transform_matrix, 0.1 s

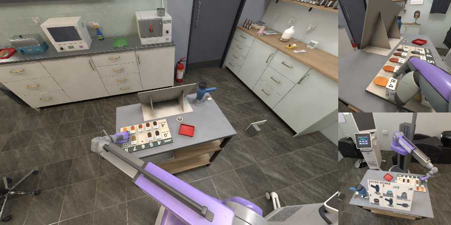R 356 655 26, 48 35 -81, 59 -81 1, 18, tips 15 22 122, 15 73 123, 6 36 84, -9 32 78, -18 33 69. Base. Head 20 50. Camera 27 200 818, 60 22 -77, 34 -94 0
matrix: 0.646 0.593 0.480 0.356 0.481 -0.805 0.347 0.655 0.593 0.007 -0.805 0.026; gripper: 0.018; thumb: 0.015 0.022 0.122; index: 0.015 0.073 0.123; middle: 0.006 0.036 0.084; ring: -0.009 0.032 0.078; little: -0.018 0.033 0.069
base: 0.000 0.000 0.000
head: 0.348 0.872

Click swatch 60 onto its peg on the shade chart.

matrix: 0.642 0.600 0.478 0.360 0.487 -0.800 0.351 0.650 0.593 0.007 -0.805 0.052; gripper: 0.017; middle: 0.006 0.036 0.085; ring: -0.008 0.032 0.077; little: -0.018 0.033 0.070
